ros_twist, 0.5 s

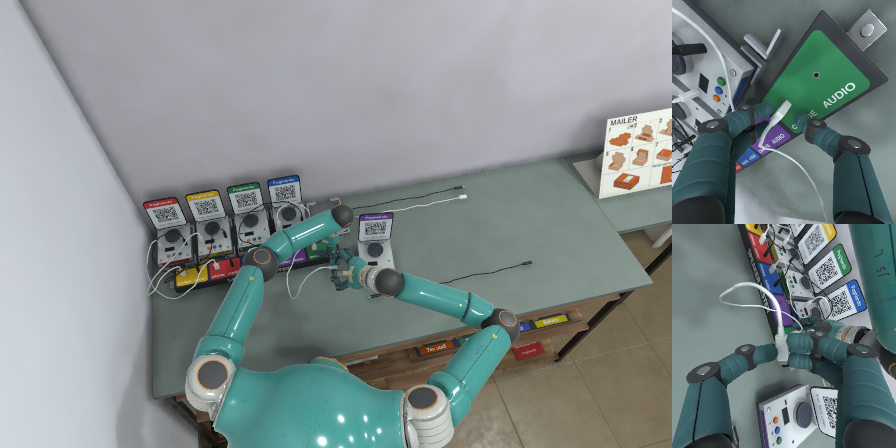R 494 32 186, 45 71 -55, 76 1 64, 8, tips 0 -15 129, 12 10 130, -12 11 130. L 633 117 60, 7 41 -91, -52 -76 -39, 24, tips 0 21 145, 12 -20 146, -12 -21 147. Base. Camera -227 -99 1388, 59 10 -80, 15 -99 -1

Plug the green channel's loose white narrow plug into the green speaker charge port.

right_twist: {linear: {x: 0.000, y: 0.000, z: 0.000}, angular: {x: 0.00, y: 0.00, z: 0.00}}
right_gripper: {position: 0.000}
right_thumb: {thumb_x: 0.000, thumb_y: 0.000, thumb_z: 0.000}
right_index: {index_x: 0.000, index_y: 0.000, index_z: 0.000}
right_middle: {middle_x: 0.000, middle_y: 0.000, middle_z: 0.000}
left_twist: {linear: {x: 0.007, y: -0.018, z: 0.085}, angular: {x: 0.00, y: 0.00, z: 0.00}}
left_gripper: {position: 0.025}
left_thumb: {thumb_x: 0.000, thumb_y: -0.003, thumb_z: 0.000}
left_index: {index_x: 0.000, index_y: 0.000, index_z: 0.000}
left_middle: {middle_x: 0.000, middle_y: 0.000, middle_z: 0.000}
cmd_vel: {linear: {x: 0.000, y: 0.000}, angular: {z: 0.000}}
